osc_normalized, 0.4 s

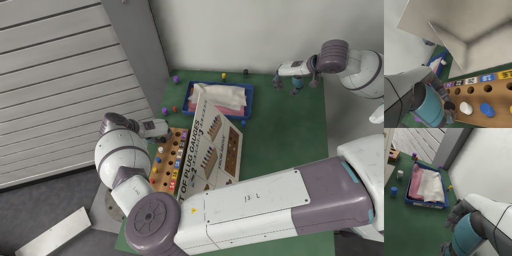R 442 -101 88, 0 -1 -100, 100 9 0, 36, tips 21 29 154, 30 86 154, 6 86 154. L 668 390 55, 17 -13 -98, 34 94 -6, 5, tips 23 -40 153, 25 -76 154, 9 -56 79. Base. Camera 122 564 945, 47 -27 -84, -68 -72 -14

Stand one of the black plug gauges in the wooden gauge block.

[0.000, 0.000, 0.000, 0.000, 0.000, 0.000, 0.39, 0.000, 0.000, 0.000, 0.000, 0.000, 0.000, 0.000, 0.000, 0.000, 0.000, 0.000, -0.028, 0.000, 0.000, 0.000, 1.00, 0.000, 0.000, 0.000, 0.000, 0.000, 0.000, 0.000, 0.000, 0.000, 0.000, 0.000, 0.000]
